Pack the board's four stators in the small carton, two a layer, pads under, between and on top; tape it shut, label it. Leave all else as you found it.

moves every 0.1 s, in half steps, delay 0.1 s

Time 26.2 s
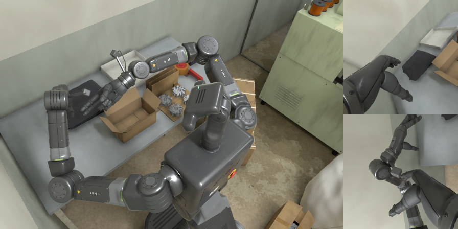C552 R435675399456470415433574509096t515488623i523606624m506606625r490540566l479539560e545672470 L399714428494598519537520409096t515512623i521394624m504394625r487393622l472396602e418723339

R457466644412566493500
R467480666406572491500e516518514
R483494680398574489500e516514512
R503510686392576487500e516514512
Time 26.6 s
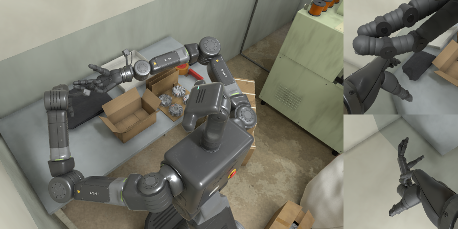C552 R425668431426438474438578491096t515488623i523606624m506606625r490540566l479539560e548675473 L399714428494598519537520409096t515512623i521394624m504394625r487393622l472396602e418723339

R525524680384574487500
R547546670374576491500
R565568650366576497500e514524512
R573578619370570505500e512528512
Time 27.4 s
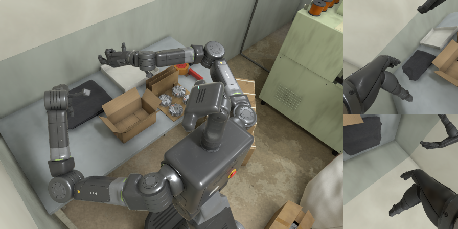C552 R444694488465521591411523460096t515488623i523606624m506606625r490540566l479539560e555687478 L399714428494598519537520409096t515512623i521394624m504394625r487393622l472396602e418723339

R554556530418554527500
R552552522422554527500
R550548518428554525500
R546546512434554521500
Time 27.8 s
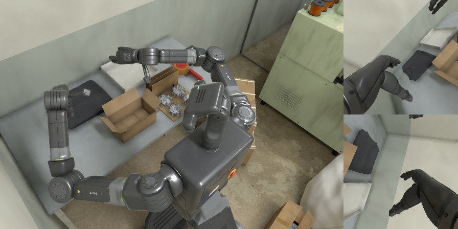C552 R455707493489566574401492492096t515488623i523606624m506606625r490540566l479539560e558694480 L399714428494598519537520409096t515512623i521394624m504394625r487393622l472396602e418723339

R544542510440552518500
R542536506444550516500
R540532506448548514500
R536528504454544512500
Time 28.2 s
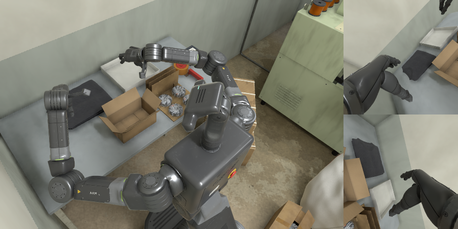C552 R464717494501591542406486532096t515488623i523606624m506606625r490540566l479539560e560700481 L399714428494598519537520409096t515512623i521394624m504394625r487393622l472396602e418723339

R534524502460540512500
R530520500466536510500
R526518500472534506500
R524514500476530504500
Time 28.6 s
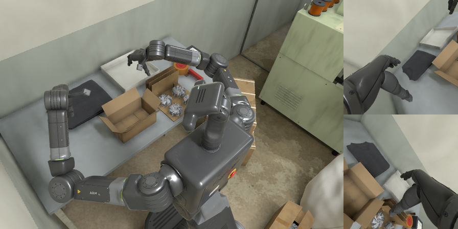C552 R470722494502599516420492559096t515488623i523606624m506606625r490540566l479539560e563703482 L400714428494598519537520409096t515512623i521394624m504394625r487393622l472396602e418723339

R520512500480524504500
R516508500484518504500
R512506500488514502500
R510502500492510502500
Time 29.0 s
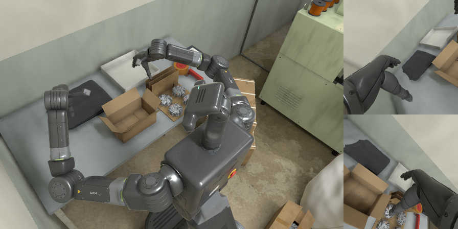C552 R473725494501600503431499572096t515488623i523606624m506606625r490540566l479539560e564705482 L399714428494598519537520409096t515512623i521394624m504394625r487393622l472396602e418723339

hold
R502498498
hold
hold
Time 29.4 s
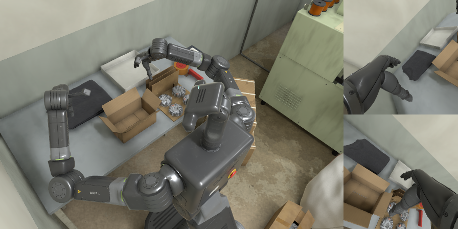C552 R474725494500600500433500574096t515488623i523606624m506606625r490540566l479539560e564705482 L400714428494598519537520409096t515512623i521394624m504394625r487393622l472396602e418723339

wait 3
R504496498
hold
R504496498
hold
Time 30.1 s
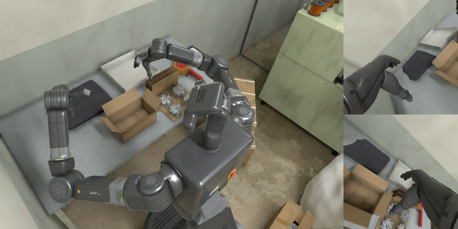C552 R474725493500600500433500574096t515488623i523606624m506606625r490540566l479539560e564705482 L399714428494598519537520409096t515512623i521394624m504394625r487393622l472396602e418723339

hold
R510514524t500505501i500491501m500494500
R520532550t500511501i500486501m500489500
R529550576t500511501i500487500m500488500
R533556588t500513500i501489500m500488500
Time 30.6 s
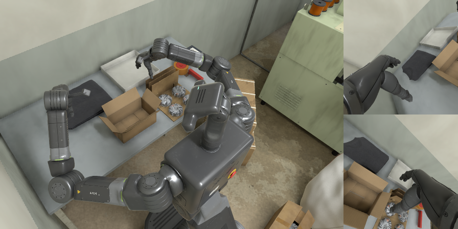C552 R477731502500600500433500574081t515498624i523592625m506596625r490540566l479539560e568708482 L399714428494598520537520409096t515512623i521394624m504394625r487393622l472396602e418723339

R535560594t500512500i501488500m500488500
R535560592t500513500i500487500m500488500
R533560592t500512500i500488500m500488500
R533562592t500511500i500488500m500488500
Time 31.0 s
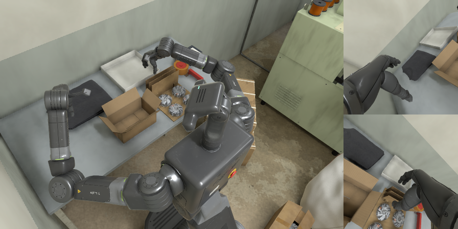C552 R483743521500600500433501574051t515513624i524577625m506581625r490540566l479539560e573714482 L400714428494598519537520409096t515512623i521394624m504394625r487393622l472396602e418723339

R533560592t500510500i500488500m500488500
R533562592500502500500t500509500i500495500m500488500
R533560590t500510500i500495500m500495500
R531560590t500503500i500497500m500495500
